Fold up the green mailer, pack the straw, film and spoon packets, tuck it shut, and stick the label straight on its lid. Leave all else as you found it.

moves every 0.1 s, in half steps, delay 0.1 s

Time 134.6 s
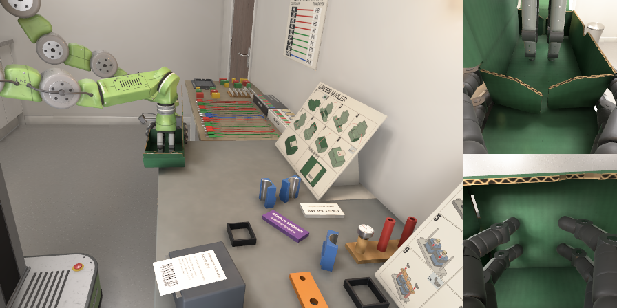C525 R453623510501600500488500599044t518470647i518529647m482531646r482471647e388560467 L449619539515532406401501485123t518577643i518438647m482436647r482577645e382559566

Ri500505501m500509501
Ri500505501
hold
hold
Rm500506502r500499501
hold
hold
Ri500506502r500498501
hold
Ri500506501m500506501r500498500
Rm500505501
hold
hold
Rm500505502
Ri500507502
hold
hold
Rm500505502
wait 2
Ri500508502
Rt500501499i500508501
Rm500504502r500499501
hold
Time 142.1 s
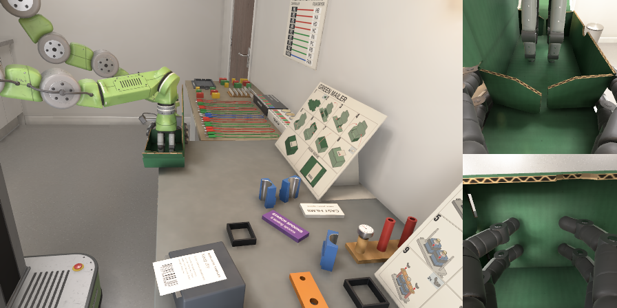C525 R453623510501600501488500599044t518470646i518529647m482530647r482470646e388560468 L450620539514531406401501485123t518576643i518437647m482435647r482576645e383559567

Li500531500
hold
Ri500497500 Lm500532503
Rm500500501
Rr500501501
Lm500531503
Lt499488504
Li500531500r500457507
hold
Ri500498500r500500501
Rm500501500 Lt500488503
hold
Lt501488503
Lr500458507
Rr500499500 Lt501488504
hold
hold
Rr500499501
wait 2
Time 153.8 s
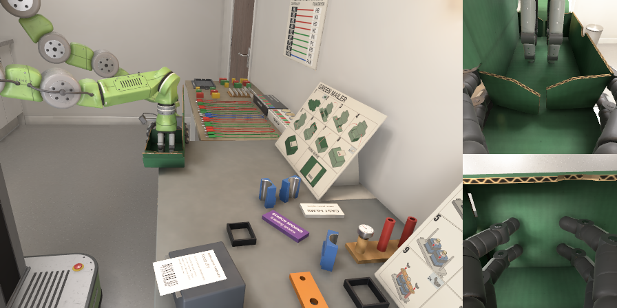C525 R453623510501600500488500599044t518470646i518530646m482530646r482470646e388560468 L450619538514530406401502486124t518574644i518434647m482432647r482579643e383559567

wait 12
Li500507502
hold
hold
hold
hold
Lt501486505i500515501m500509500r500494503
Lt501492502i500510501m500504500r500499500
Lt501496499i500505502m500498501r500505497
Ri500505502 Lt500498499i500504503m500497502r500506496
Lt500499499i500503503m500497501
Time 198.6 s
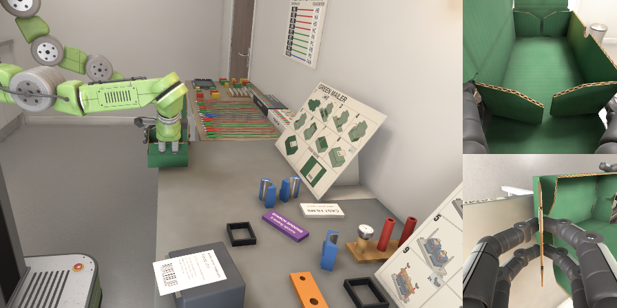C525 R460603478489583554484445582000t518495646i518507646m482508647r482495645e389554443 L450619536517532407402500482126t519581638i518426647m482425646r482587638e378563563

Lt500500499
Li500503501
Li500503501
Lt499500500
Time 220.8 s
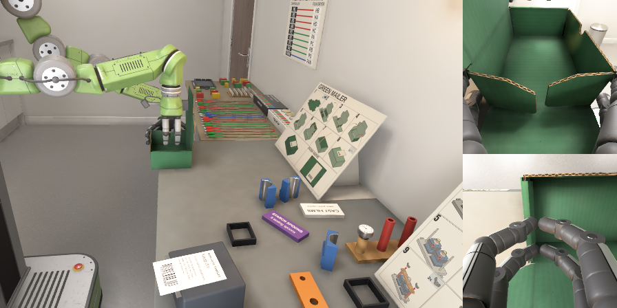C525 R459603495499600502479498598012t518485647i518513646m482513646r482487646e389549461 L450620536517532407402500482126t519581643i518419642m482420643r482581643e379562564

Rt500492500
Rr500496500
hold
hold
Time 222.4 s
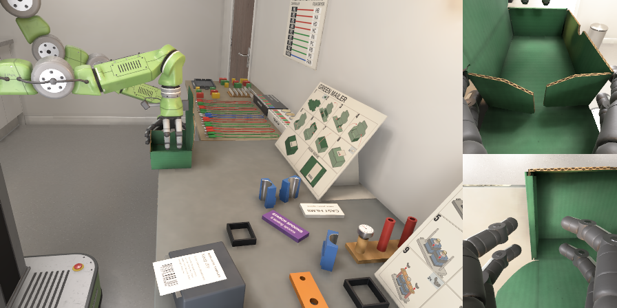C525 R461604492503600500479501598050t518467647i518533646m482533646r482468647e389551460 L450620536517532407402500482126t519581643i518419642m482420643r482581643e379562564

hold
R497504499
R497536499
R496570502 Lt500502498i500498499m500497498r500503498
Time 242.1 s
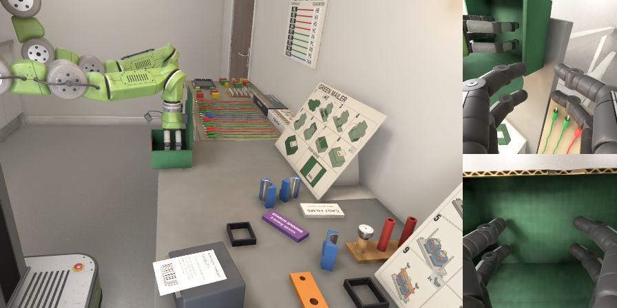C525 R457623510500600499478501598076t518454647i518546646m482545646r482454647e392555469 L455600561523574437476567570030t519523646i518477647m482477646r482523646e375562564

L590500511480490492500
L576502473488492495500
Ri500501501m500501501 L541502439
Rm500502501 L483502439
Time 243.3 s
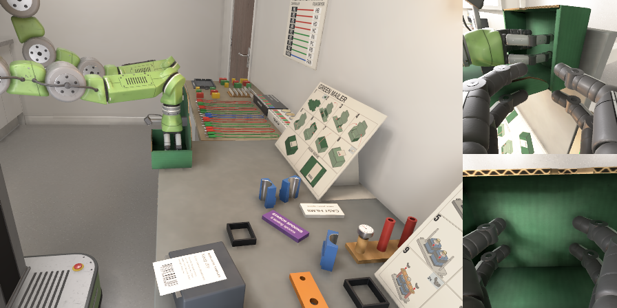C525 R457623510501600501478500598075t518454647i518545646m482545647r482454646e392555469 L452600544520557420488582556030t519523646i518477647m482480645r482523646e370567558

Rm500503500r500501501 L539500438m500495502
Ri500503501m500503500 L562500458m500494502
Rm500502500 L568500480m500494502
L547498495
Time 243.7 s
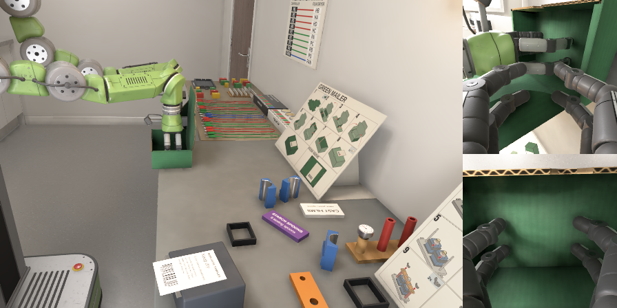C525 R458623510501600500478500598076t518454647i518546646m482548647r482454646e392555469 L460600534519557420488582555030t519523646i518477647m482479646r482523646e378565557

Rm500499500 L513498500m500496501
Rm500498500r500501501 L469498504m500500499
L436496511502500499500m500502499
L422496527507500501500
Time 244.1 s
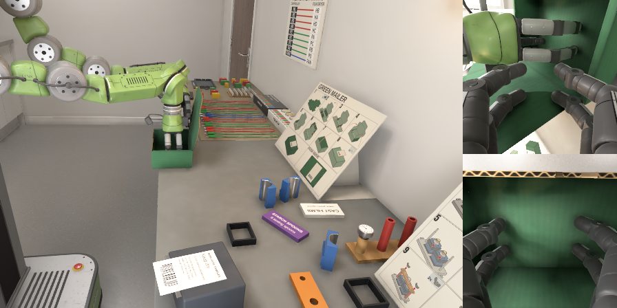C525 R458623510501600500479500598077t518454647i518547646m482547647r482454647e392555469 L460600534519557420488582556030t519523646i518477647m482475647r482523646e374566556

Ri500501501 L424494544515500504500m500502500
L430494561523500506500
Ri500500501 L439494566525502505500
L460496546518502505500
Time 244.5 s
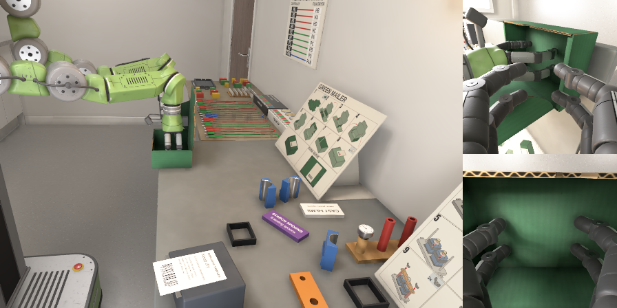C525 R458623510501600500479500598077t518454647i518547647m482547647r482454647e392555469 L445599544518566427486575565030t519523646i518477647m482477646r482523646e365567556

L483498520
hold
Lm500499500
Ri500500501
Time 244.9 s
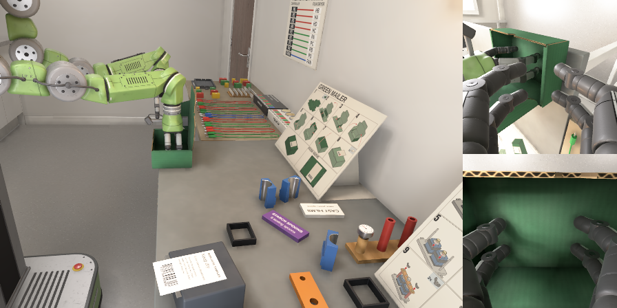C525 R458623510501600500479500598077t518454647i518547647m482547647r482454647e392555469 L442599548517570431485571569030t519523646i518477647m482478646r482523646e364566556

hold
hold
L499498498
Ri500499501
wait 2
L529500532503496501500
L561502566507490501500
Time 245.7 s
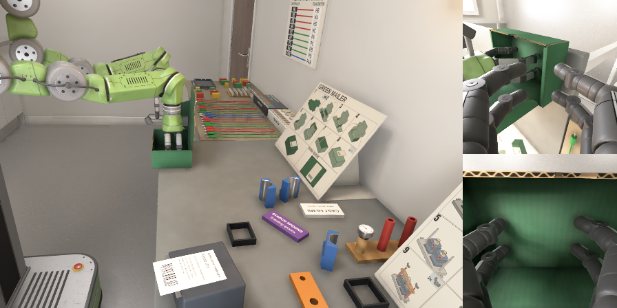C525 R458623510501600500479500598077t518454647i518547647m482547647r482454647e392555469 L442599548516571431485571569030t519523646i518477647m482477647r482523646e366565558

L588502575503488501500
L598504558497486499500
L607502536488486495500
Ri500499501 L605502515485486492500
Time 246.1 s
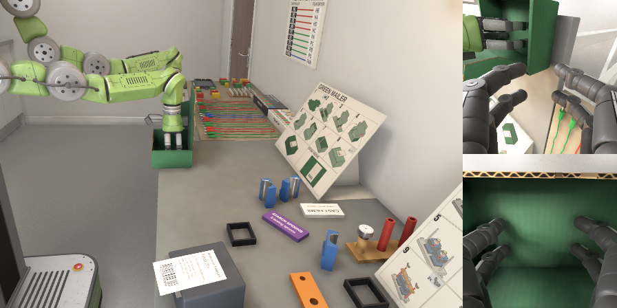C525 R458623510501600500479500598077t518454647i518546647m482547647r482454647e392555469 L460599562521570432479571567030t519523646i518477647m482477647r482523646e382557568

Ri500499501r500502500 L578500473488490495500
L538500441
Ri500499501 L481500440501496497500
L438498464501500497500
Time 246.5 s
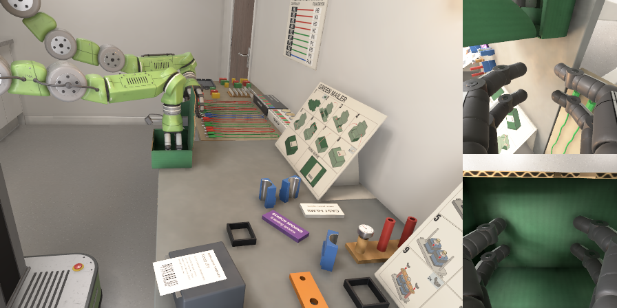C525 R458623510501600501479500598076t518454647i518546647m482547647r482453646e392555469 L473599556526564428478577561030t519523646i518477647m482477647r482523646e386557566

L424500482494510496500
Ri500498501r500502501 L437502485487522497500
L446504477486526498500
L452504466488522499500
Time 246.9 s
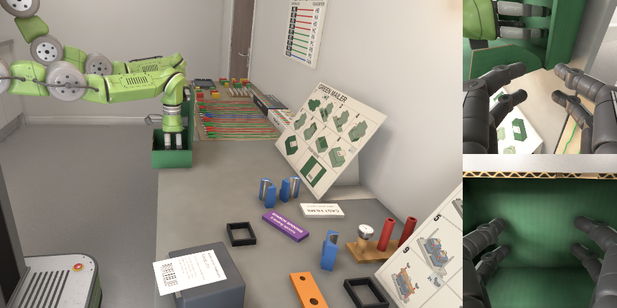C525 R458623510501600501479499598077t518454647i518546647m482547647r482454646e392555469 L460599551521561423485580559030t519523646i518477647m482477647r482523646e378562564

L463504447493514499500
L480500432
Ri500498501r500503501 L507498429
L534500438
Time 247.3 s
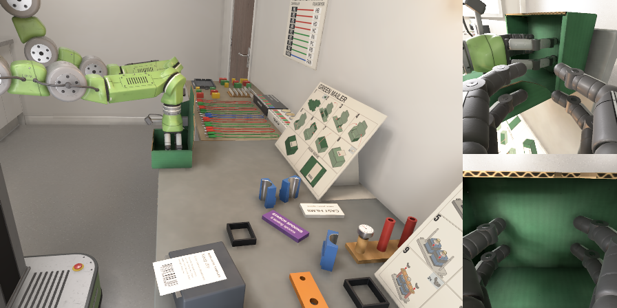C525 R458623510501600501479500598077t518454647i518546647m482547647r482453646e392555469 L454600541516557420490582557030t519523646i518477647m482478646r482523646e374565558

L558500460
L565500479m500499501
L546498493
L513498498
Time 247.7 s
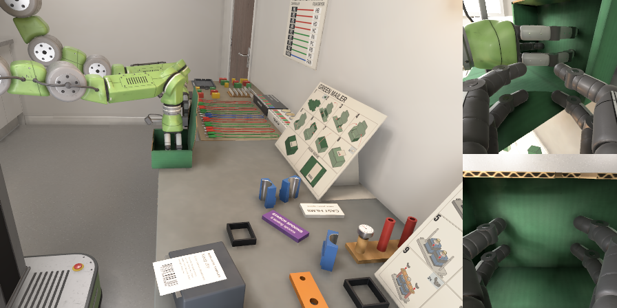C525 R458623510501600501479500598077t518454647i518546647m482547647r482453647e392555469 L465600534515557419490582556030t519523646i518477647m482477647r482523646e384561558

L469498504
R492518493r500504501 L437496513r500500501
L423496529507500501500
Rr500504500 L426494548514500502500
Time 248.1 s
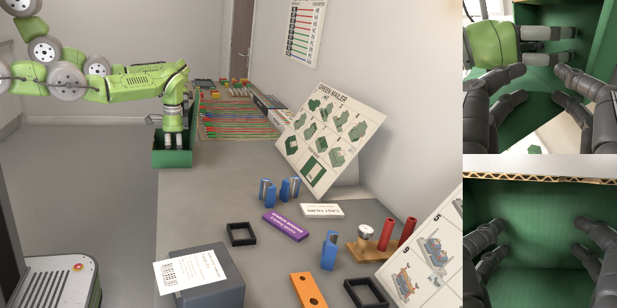C525 R458623510501600501479500598077t518454647i518547647m482547647r482453647e392555469 L460599535515557420490582557030t519523646i518477647m482477647r482523646e378564557

Ri500497500 L432494565522502505500m500500499
L441494570525502505500e470496508
Ri500496500 L461496548518502505500e485498505
Ri500496501
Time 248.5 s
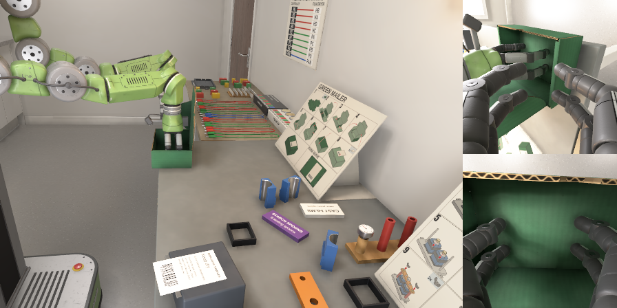C525 R458623510501600501479500598077t518454647i518547646m482547647r482454646e392555469 L446598547514568428489573567030t519523646i518477647m482477646r482523647e368565558

hold
hold
Ri500495501m500499500r500505501
R492510493t500502500m500497500
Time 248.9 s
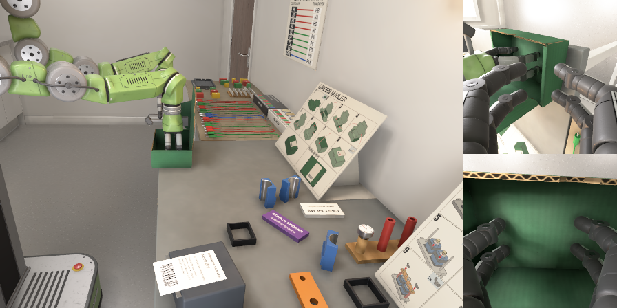C525 R458623510501600501479500598077t518454647i518547646m482546647r482453646e392555469 L444599549513570430488571569030t519523646i518477647m482477646r482523647e368565558

R490474494t500508500i500491500m500491500r500510500
R487432491t500511500i500488500m500488500r500512500
R492398484503500501500t500512500i500488500m500488500r500512500
R492400466508502503500t500512500i500488500m500488500r500512500 L495496498
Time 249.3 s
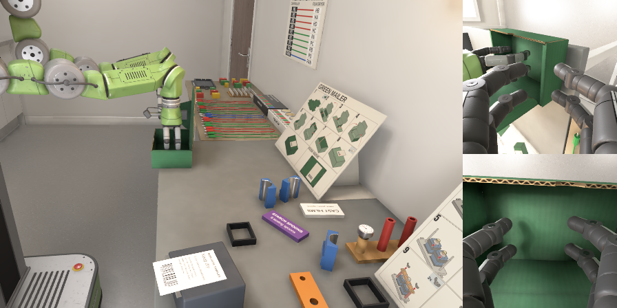C525 R457612509500600500479500598055t518465647i518536647m482535647r482465647e390551468 L444599549513570430488571569030t519523646i518477647m482477646r482523647e368565558

R498420436520508504500t500512500i500488500m500488500r500512500
R505444411528510506500t500506498i500492498m500492498r500508498 L497498495504500500500t500503500i500497500m500497500r500503499
R512466403533510508500t500517494i500476492m500476492r500524492 L503498479517500503500t500509500i500491500m500491500r500509499
R520478410534510505500t500502500i500497500m500498500r500502500 L507498461531502505500t500514501i500486500m500486501r500514500
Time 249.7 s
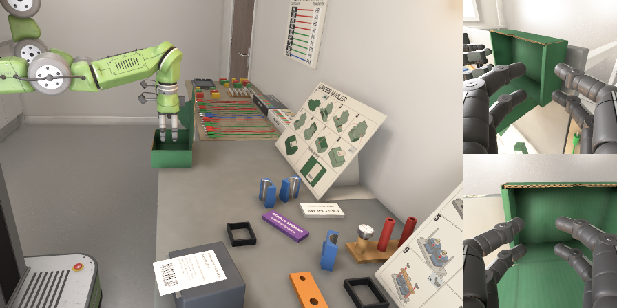C525 R457600497498599515483485598033t518476646i518524645m482524645r482477646e387548460 L444598549513572431488570571034t519525646i518475647m482476646r482524647e368565558

R523492420536510505500t500505500i500493499m500493499r500507499 L509496451540502505500t500516500i500483500m500483500r500517500
R524498430538508504500t500494503i500508504m500509504r500491504 L508496449540504505500t500514500i500485500m500485500r500515500
R524502437537506502500 L507498447540504505500r500510500
R525502438537506502500 L511502445541502506500
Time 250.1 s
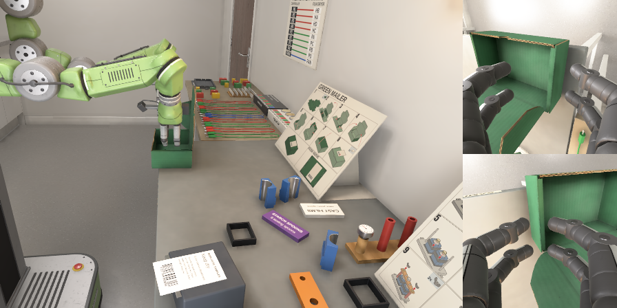C525 R463598481497590543491457590026t518479646i518520646m482521646r482480646e388549446 L446599539508589456487545588073t519545647i518456647m482456647r482544647e369564549

R528504439535508503500 L515506439543502506500
R532506444535508503500 L515510432540502505500m500499500
R550506457534510501500i500501500 L517516427540500505500
R572504473531510500500 L520524428538500506500
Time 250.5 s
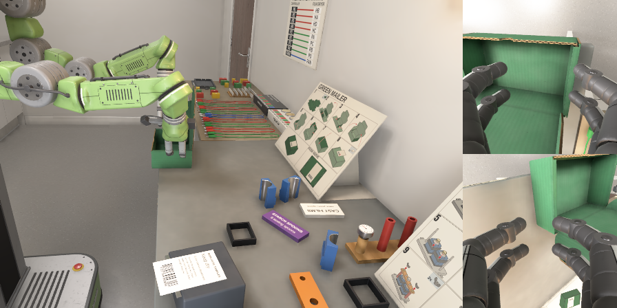C525 R471599471498577564497436577029t518477647i518522647m482523647r482478647e395550438 L450601526503599483486517598075t519546647i518455647m482454646r482546647e374563538

R589502494527510500500 L527550442530500503500
R591500517521512498500 L530580465521500501500
R561498550513510498500e546510508 L525588488e513514487
R520498573505506497500 L516578501
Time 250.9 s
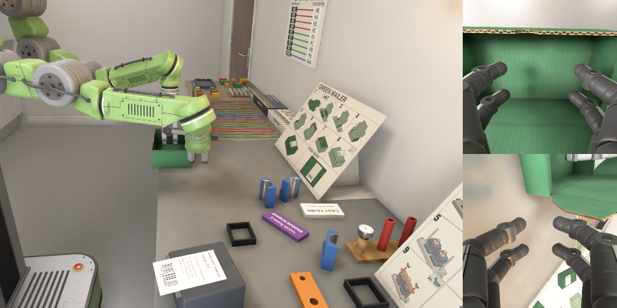C525 R487599472501566575502425566030t518477647i518523647m482523647r482478647e408547434 L456613518500600500486500599075t519546647i518454647m482454646r482546647e379564531

R495498558 L503562505
R486496525 L496546504
R458496501 L495526503
R431500492502498499500
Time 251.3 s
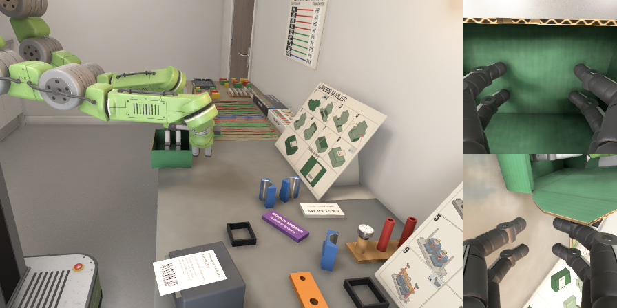C525 R485599480503565576502424565030t518477647i518523647m482523647r482478647e406551438 L457623518502600500487500599076t519546647i518454646m482454646r482546646e380566531

R428504493507488501500
R437504500510476502500 Li500499501e502520499
R443504511513474503500 Lt499500500m500499500
R442506522510476502500
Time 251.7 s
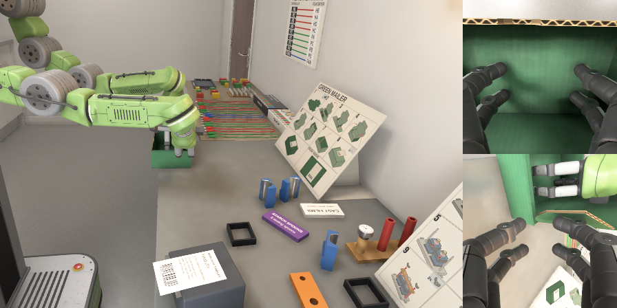C525 R471599480494560580495420560029t518477647i518522646m482523647r482478647e398555437 L457623518502600500487500599076t519546647i518455646m482455646r482547646e381567531

R449504541507486501500e489502505 Le498514501
R462500559e473512522 Lt500499500i500498501r500499501e498512501
R488500571501498502500
R515500571m500504501
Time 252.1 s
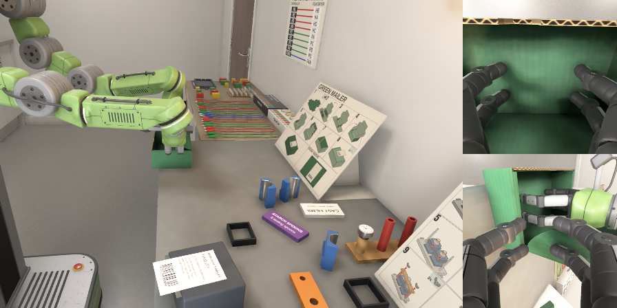C525 R463600489489558581492418557030t518477647i518523647m482519645r482478647e393557441 L457623518502600500487500599076t518546646i518455646m482455646r482547646e381568531

R545498558m500506502
R558500540 Li500497501m500499500
R544498521m500506501 Li500497502
R513498505m500505501
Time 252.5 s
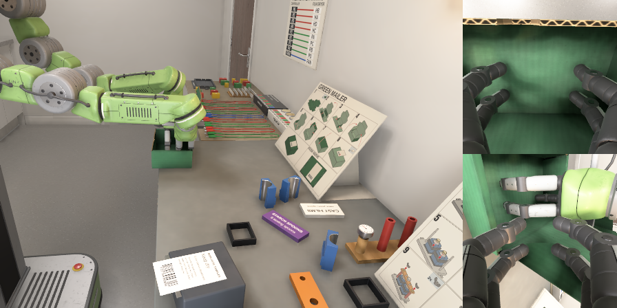C525 R472600498487558581492418557030t518477647i518523647m482524647r482478647e403554444 L458623518502600500486500599076t518546646i518454646m482454646r482546646e381567531

R473496486m500500499 Lr500499501
R445496469499502498500m500498500r500499500
R437496449492500497500
R442494433486500498500m500498500 L492520502
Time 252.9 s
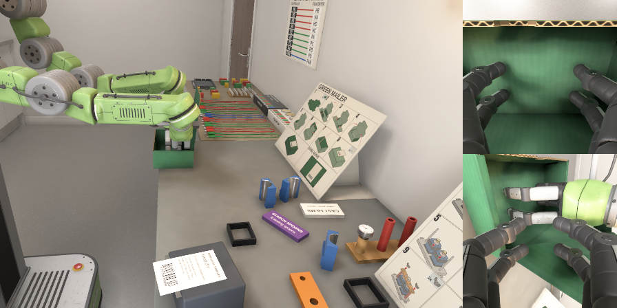C525 R464599493489560580491420559030t518477647i518523647m482524647r482477647e394556442 L458623518502600499486501599076t518546646i518454647m482454646r482546646e381567531

R453494418477500498500 Lr500499501
R463496416474498497500
R478496442481498498500
Li500498501
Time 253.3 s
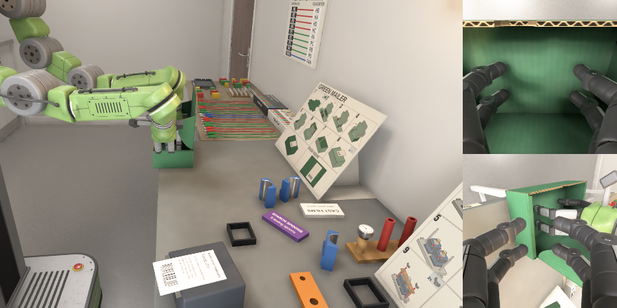C525 R457598478491571570489429570030t518477647i518523647m482523647r482477647e386555439 L458623518502600499486501599076t518546646i518454647m482454646r482546647e381567531

R498500496
hold
hold
R504486485491512504500t500497500i500503500m500502500r500498500 L492506502
